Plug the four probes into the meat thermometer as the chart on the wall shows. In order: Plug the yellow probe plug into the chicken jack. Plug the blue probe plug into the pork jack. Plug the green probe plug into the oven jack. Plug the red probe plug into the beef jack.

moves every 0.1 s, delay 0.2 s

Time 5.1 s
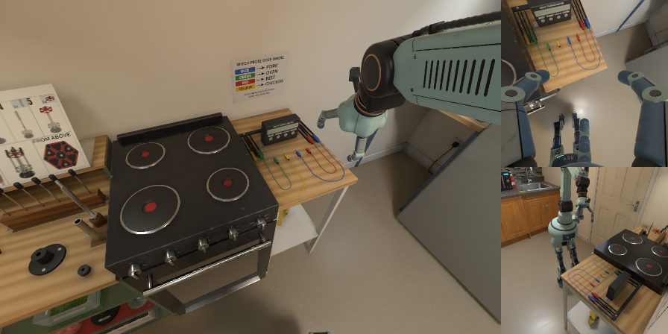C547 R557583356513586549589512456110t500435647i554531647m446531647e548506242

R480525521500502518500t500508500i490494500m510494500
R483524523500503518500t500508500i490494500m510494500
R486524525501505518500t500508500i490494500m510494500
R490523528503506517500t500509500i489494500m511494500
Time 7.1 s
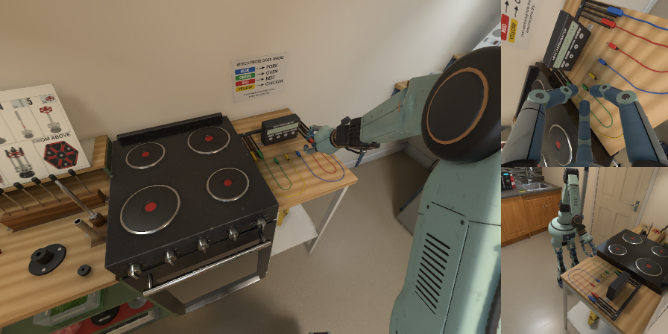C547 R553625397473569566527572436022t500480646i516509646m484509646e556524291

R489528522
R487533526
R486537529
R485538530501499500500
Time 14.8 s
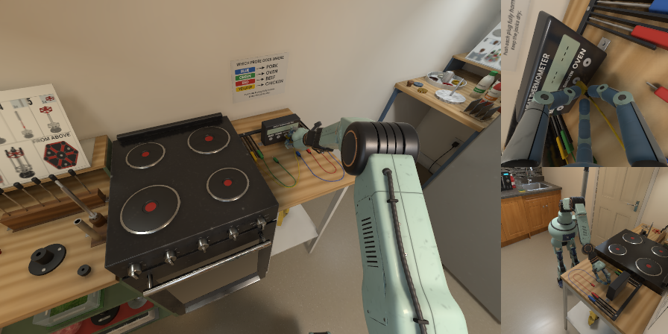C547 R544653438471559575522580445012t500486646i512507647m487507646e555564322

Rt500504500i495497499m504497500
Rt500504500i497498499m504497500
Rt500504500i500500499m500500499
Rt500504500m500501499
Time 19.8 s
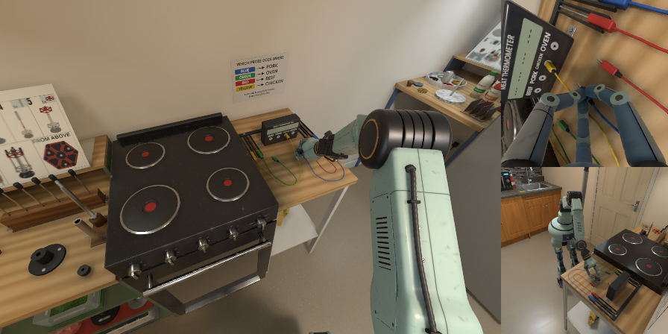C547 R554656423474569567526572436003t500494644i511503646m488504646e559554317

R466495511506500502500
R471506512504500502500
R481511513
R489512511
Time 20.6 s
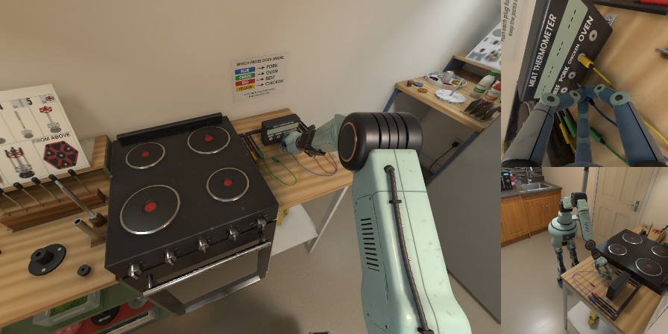C547 R536654431471562573523578442003t500495644i511503646m488504646e551558319

R501500500
hold
hold
R499499504
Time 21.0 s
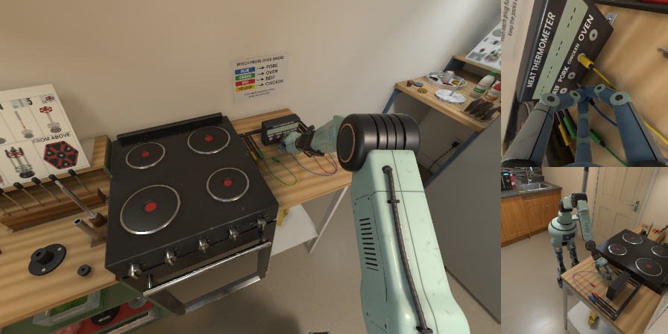C547 R536654431471562573523579443003t500495644i511503646m488504646e551558320

R498499507501501500500
R497500508502501501500
R498500507
R498500507
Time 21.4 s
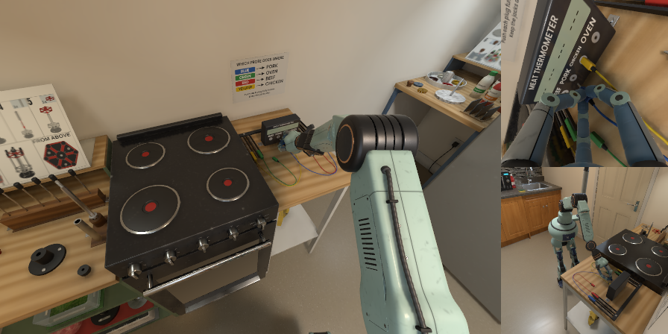C547 R536654433472561574522579443003t500495644i511503646m488504646e550559320

R498499506
R498500506
R498500505
R498500504
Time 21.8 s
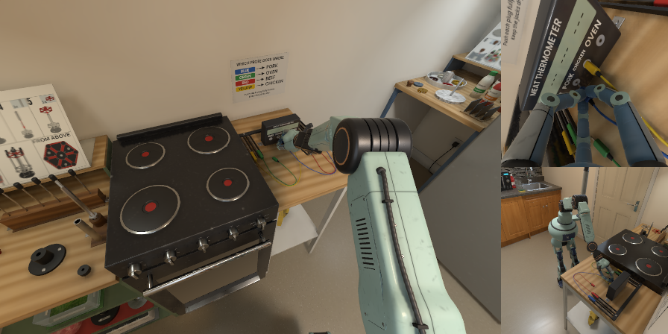C547 R535654436471560575521580444003t500495644i511503646m488504646e550561321

R499500504
R499500503
hold
hold
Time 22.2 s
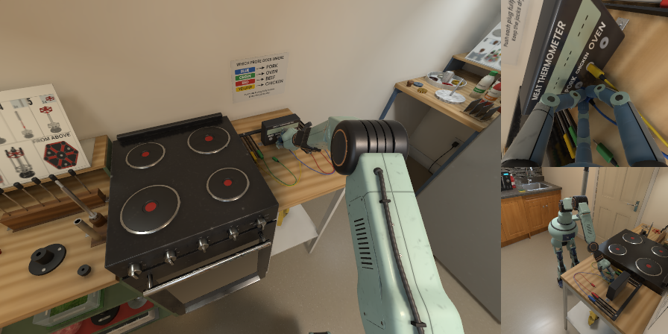C547 R534654438472560575521580444003t500495644i511504646m488505646e550563322

hold
R498501503t500512493i477489485m521489486
R498501505t500517489i471486478m528485479
R498500505i470485477
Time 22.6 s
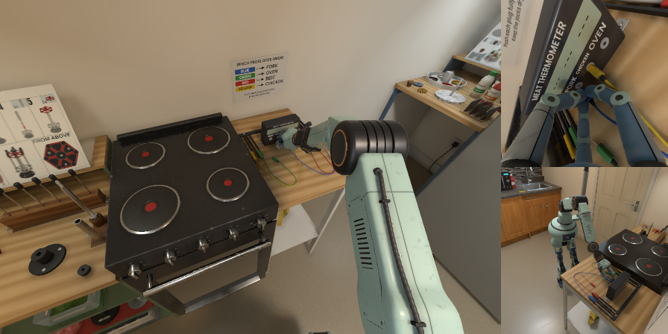C547 R534653438472560575521580444003t500495644i511504646m488505646e550563322

Rt500512492i477489484m522489485
R499500501t500504498i492496496m508496496
R499501500t500498500i501501500m499501500
R500501500t500496500i503502500m497502500
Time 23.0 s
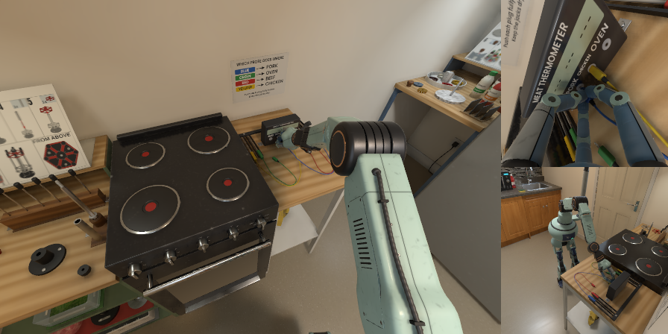C547 R534653439472560575521580444001t500497643i510503646m488504646e549564323

R500500499t500494500i504502500m496502500
R501500496t500488502i505504500m494505500
R502499493i504505500m496504500
R503499491t500492502i502503500m499502500
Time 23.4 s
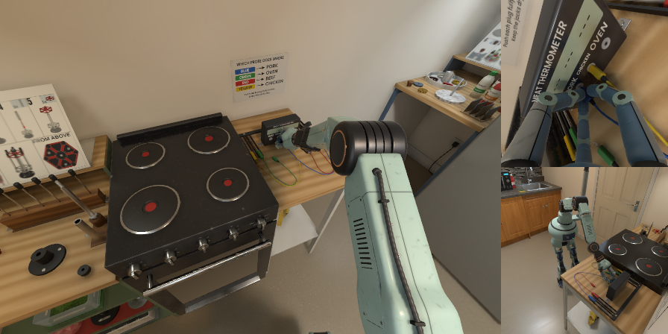C547 R534654438472560575521580444010t500492644i514505646m485506646e549563322

R503500491
Rm502500501
R501500498
hold
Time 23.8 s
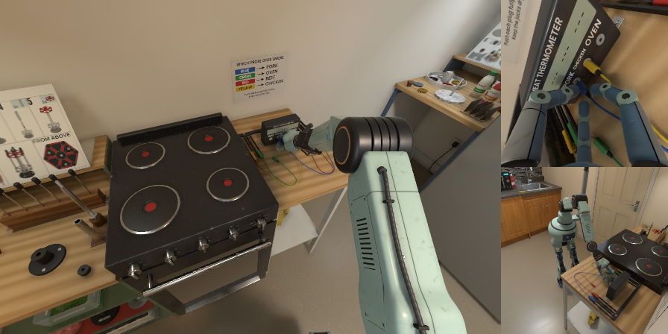C547 R535653435472560575521580444021t500482646i517509646m483509646e550560321

Rt500504500i496498500m505498500
Rm505497499
Rt500504500i496498500m505497499
Rt500504501i495498500m505497500
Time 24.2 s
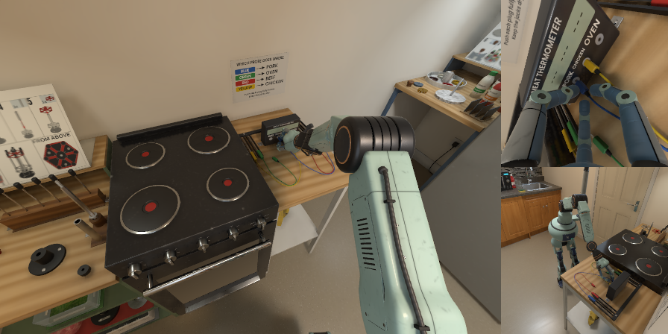C547 R535653434472560575521580444017t500483646i515508647m485509647e550560321

Rt500504500
Rt500504500i495498500m504498500
Rt500505500i495497500m505497500
Rt500505500i495497500m505497500
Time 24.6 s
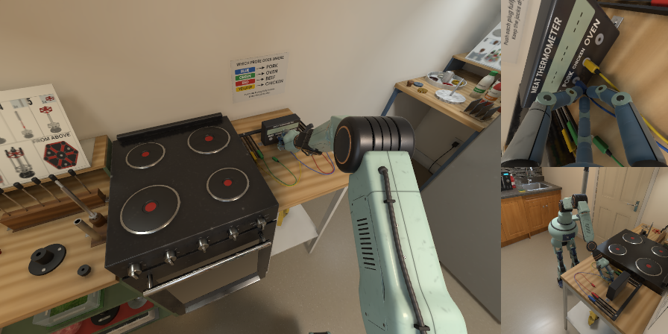C547 R535653434472560575521580444007t500488647i511506647m491505647e550560321

Rt500505500i500500499m500500499
Rt500505500m500500499
Rt500506500
R499499503t500506499
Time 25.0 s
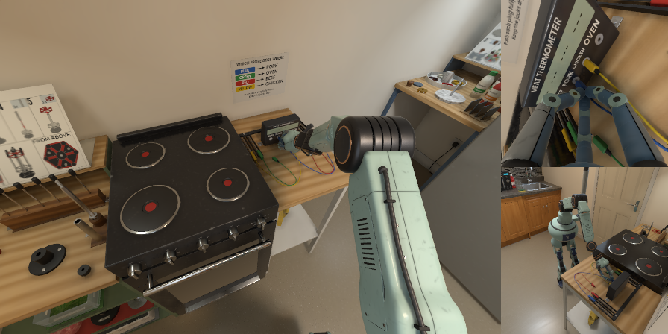C547 R535653434472560575521580444001t500493647i509505647m492505648e550560321

R498498505t500505497i493496497m508495496
R498499506t500505496i492495496m509494495
R497498507t500505497i491494496
R496498509t500504498m508493495
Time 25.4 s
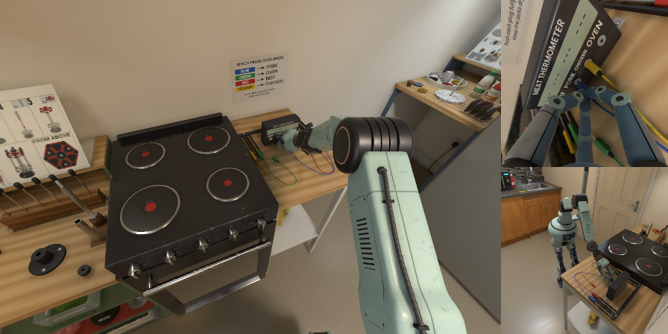C547 R535653435472560574521580444000t500498646i509506647m492506647e550561321

R495499510
R496499509m508492495
hold
hold
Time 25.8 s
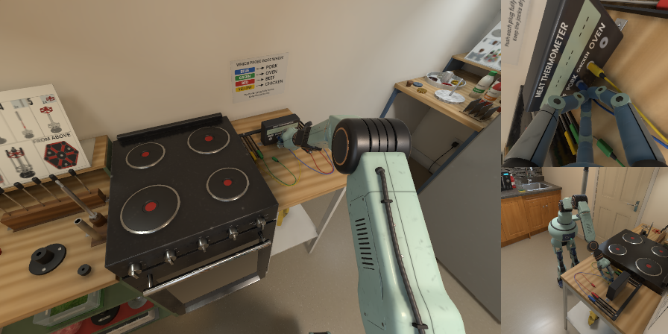C547 R534652437472561574521579443000t500500645i510507647m492507647e549561322

hold
R500501501t500500499i492493496m507493496
R501499495t500492501i499497498m500497498
R502493489t500483501i506502499m492502499
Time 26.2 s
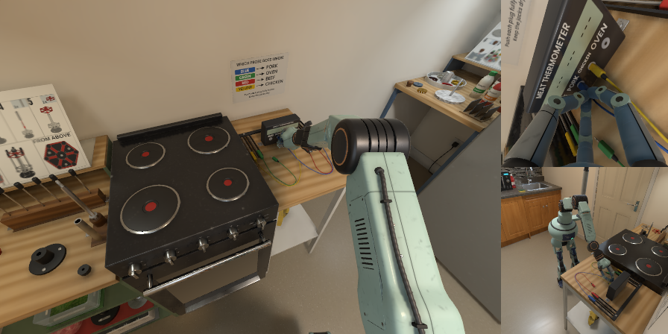C547 R534652437472561574522579443000t500500645i510507647m492507647e549562322

R501487484t500483501i508505499m489505500
R498489483499496499500t500487501i508505500
R494494484497492498500
R492500487496488498500
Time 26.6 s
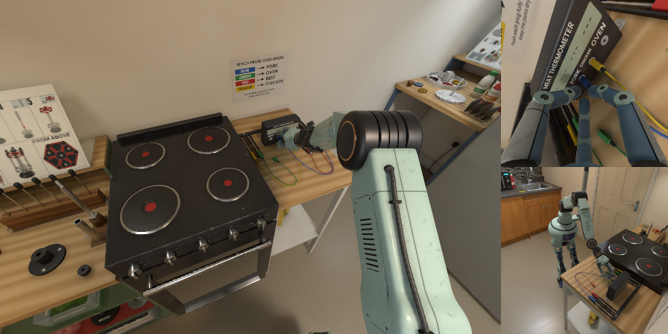C547 R534648432471560574522580444017t500483646i514508646m486508646e550556319

R491503489496486498500
R492505490495485497500
R492507490495485497500
R492510489496489498500
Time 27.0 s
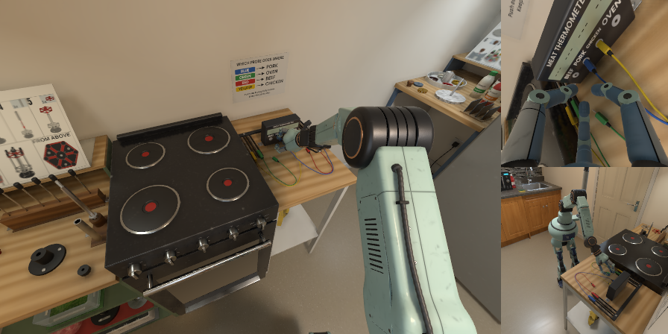C547 R530649426460565565535576445024t500480647i518510646m482510647e551553317

R492512488497492499500
R494513489
R497514490
R499508495
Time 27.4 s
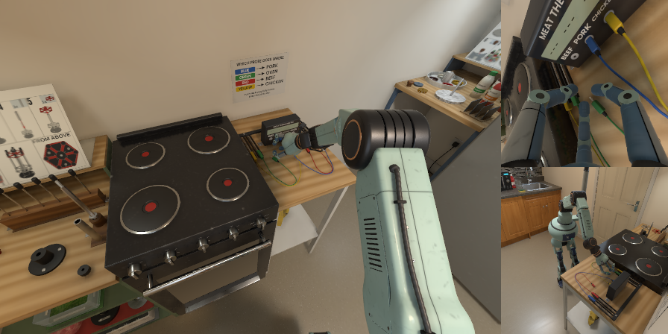C547 R527653421453570555545572447024t500480647i518510646m482510647e552555318

hold
R500500500
hold
R500501499
R500502495
R500503492
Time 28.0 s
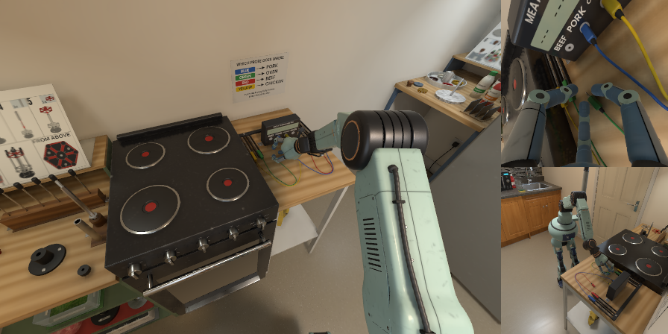C547 R526656419453570555545572447024t500480647i518510646m482510647e552556319

R500504491
R500505491500499500500
R500508495
R500510499
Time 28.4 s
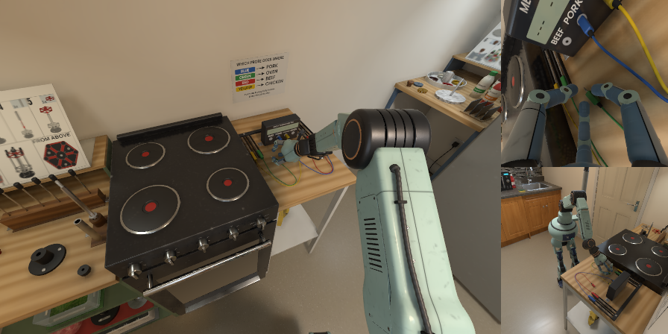C547 R526657416453569555545572447024t500480647i518510646m482510647e551555318

R499510500
R499508500t500505500i496498500m505498500
R500507499
R500507500t500505500
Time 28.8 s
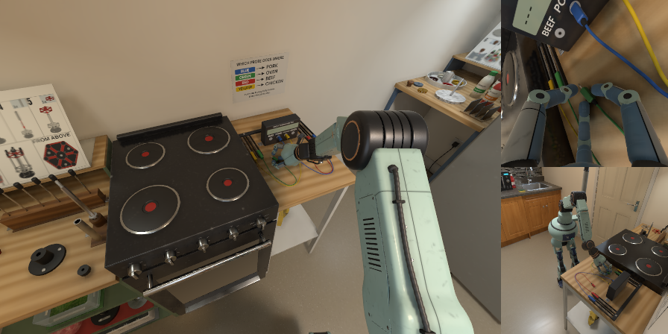C547 R526661414453570554546572448024t500480647i518510646m482509646e552556319

R500507500t500505500i496501501m505500501
R500506500t500505500i496501501m504501501
R500506500t500505500m505502501
R500504500t500501499i499504500m502504500
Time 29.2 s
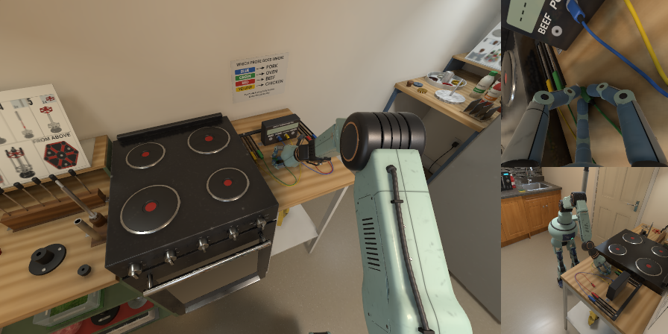C547 R526662414453569554546572448012t500486647i514504645m487503646e552557320

R501499501t500505497i494502498m507501497
R503492502t500509495i489499495m512498494
R506482503t500510495i486496493m515495492
R510474505500501500500
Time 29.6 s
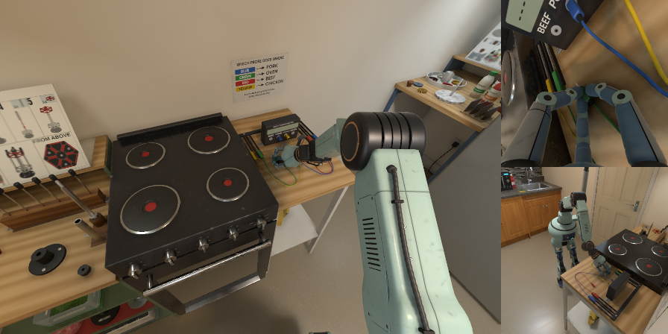C547 R527662414453569554546572448009t500488646i513504646m488503646e552557319

R519474511501505501500
R527480517502510501500t500504498i486495493
R532488522503513502500
R536493526504515503500
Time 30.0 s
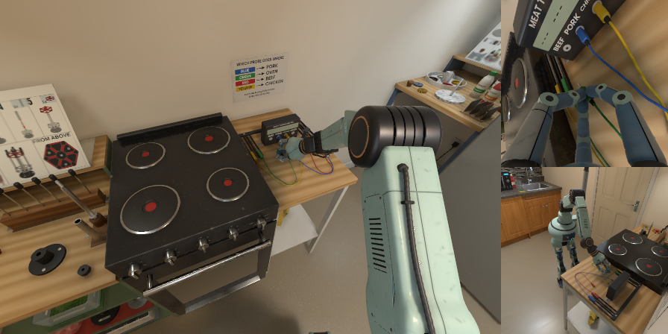C547 R532653417454569556543573447004t500494644i512504646m489503646e554552317

R536497526505516502500
R532499525504515502500m515496492
R523505524503510501500
R514511522502505500500i486496493
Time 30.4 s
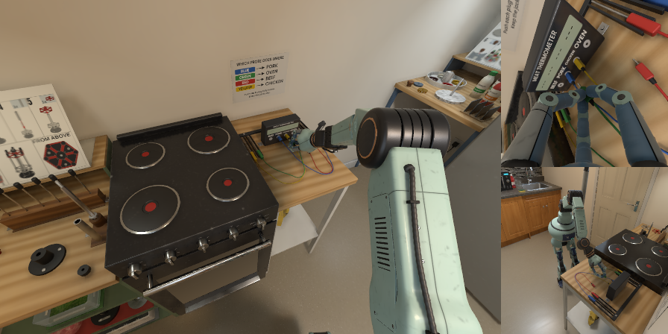C547 R547649428466564569529577443004t500494644i512504646m489503646e558555317

R506512517
R502510512500501500500t500503498
R501505506
R500502502
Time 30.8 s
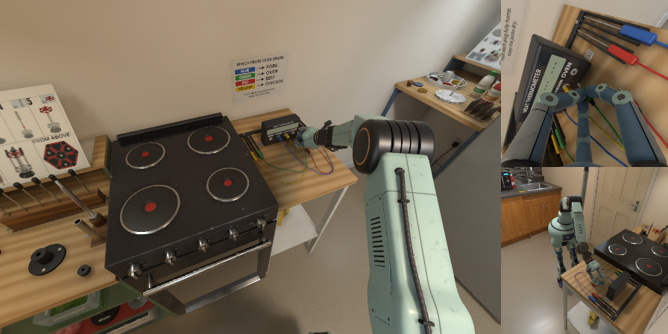C547 R554652437471562573523578442004t500494644i512504646m489503646e560563321

hold
Ri485496492
hold
R499500504501500500500
R498499507m515497492
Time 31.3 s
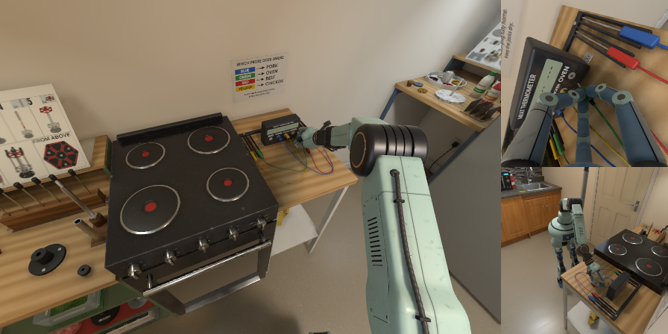C547 R555654439472562573522578442004t500494644i512504646m489503646e560566322

R497500508501500501500
R497500508i485497493
R497500507501500500500t500503499
R497499507m516497492
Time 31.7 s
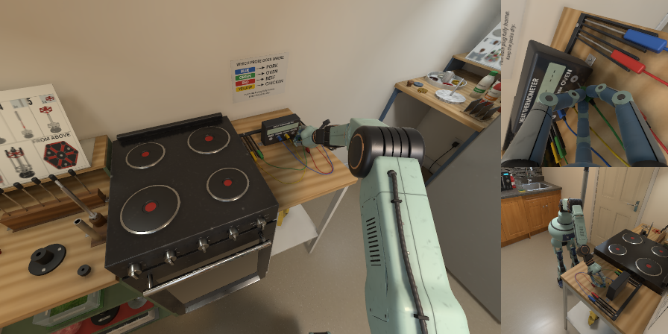C547 R554654441471561574522579443004t500494644i512504645m489503646e560568323

R498500506i485497492
R498500505
R498500504
R499500504m515497492
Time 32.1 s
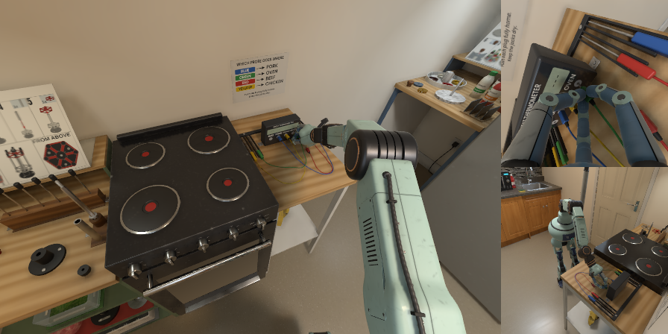C547 R553653444471561574522580444004t500494644i512505646m489504646e559570324

Rt500502499
hold
hold
R499500503t500507496i477492486m523492485
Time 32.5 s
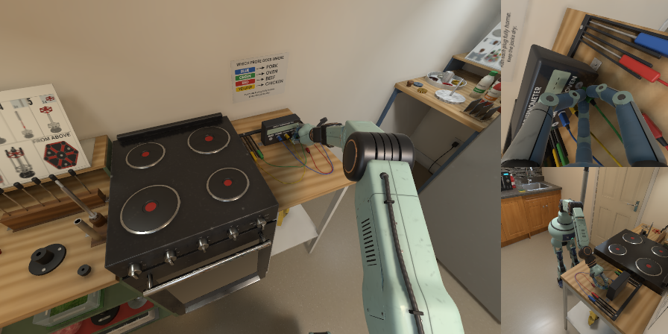C547 R552654446471561574522580444004t500494644i512505646m489504646e559572325

R498500505t500513492i471488479m529488478
hold
R499500503t500509495i477490485m523490485
R500500501t500502499i492497496m508497496
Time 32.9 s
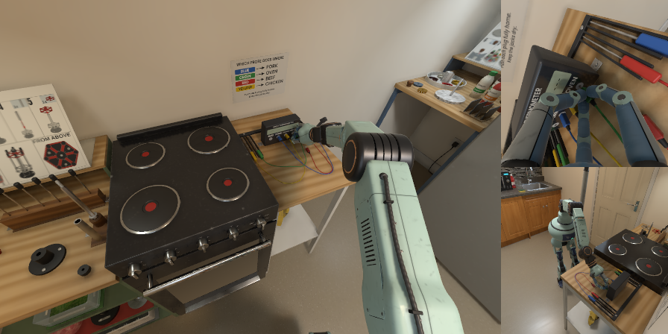C547 R552653446471561574522580444002t500496643i512505645m490504645e559572325

R500501500t500498500i501501500m499501500
R500501499t500496500i503502500m497502500
R501501499t500494500i504503500m496503500
R502500496t500490502i504504500m496504500
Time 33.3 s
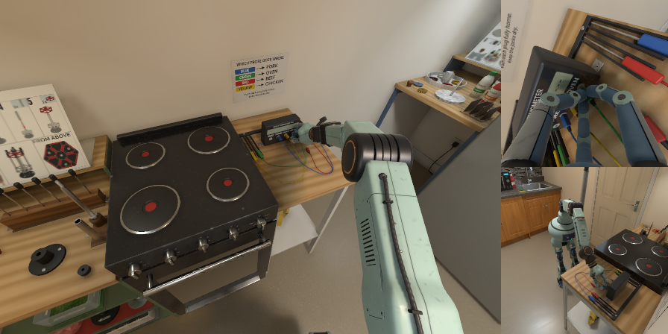C547 R552653446471560574522580444004t500495643i513505646m489504646e559573325

R503500492t500491503m496504501
R504499490t500493503i500501501m498502501
R503500491t500496502i499500501m499501501
R502500495
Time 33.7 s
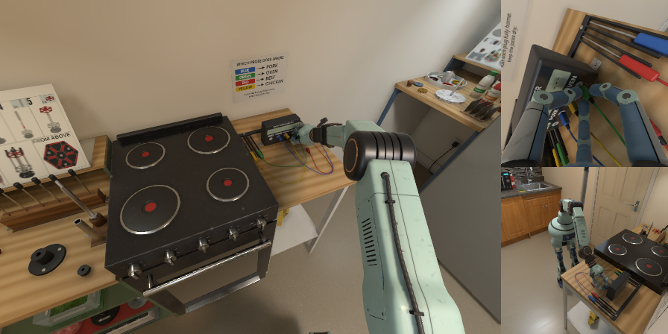C547 R553654444472560574522580444017t500486645i517509646m485508646e559571324

R500500498
Rt500499500
R500500500t500505500i495498500m505498500
hold
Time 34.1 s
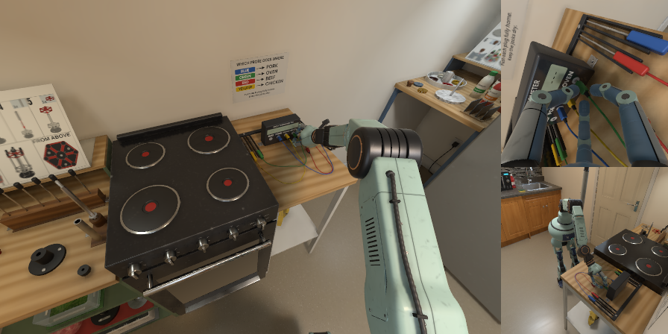C547 R554653442472560574522580444020t500482647i516509647m484509647e560568323

Rt500505500i495498500m505498500
Rt500505500i495497500m505497500
Rt500505500i495497500m505497500
Rt500505500i495497500m505497500
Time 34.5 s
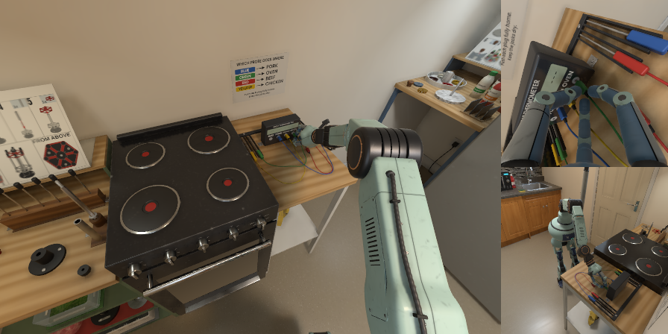C547 R554653442471560574522580444011t500487647i512507647m488507647e560568323

Rt500505500i497498500m505497500
Rt500502500i498499499m502499499
Rt500507497i489494494m511494494
R499499503t500515491i479488486m521488486
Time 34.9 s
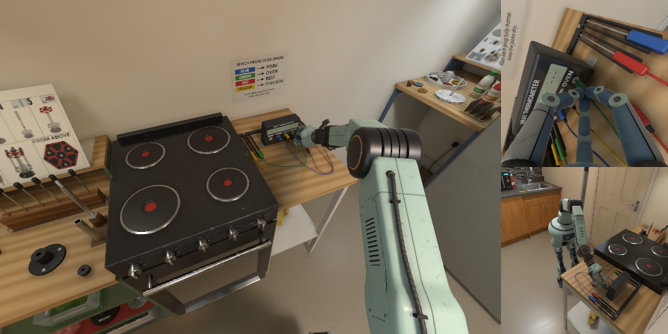C547 R554653442471561574522580444002t500492647i509505648m491505648e560568323

R498498505t500516490i477487484m523487484
R497498506t500511494i483490489m516490489
R496498508t500511494i482489488m517490488
R495499510t500512493i481488487m519489487
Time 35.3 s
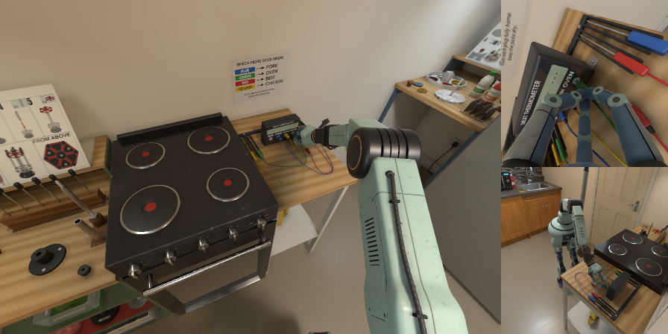C547 R553653443471561574522579444000t500496645i507504647m493504647e560568324

R495499511i480487486m520487486
Rt500513492i479486485m521487485
Rt500509495i483489489m516489489
Rt500506496i486490491m514490491
